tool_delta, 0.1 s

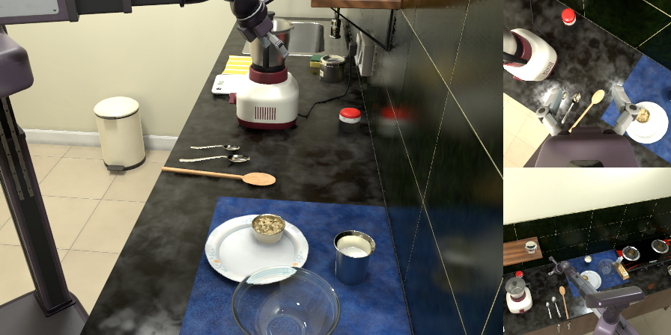R 56 358 1077, 51 82 28, 48 0 -88, 70. Camera 1523, 0 53 85, 100 0 0

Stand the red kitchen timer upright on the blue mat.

R486500519
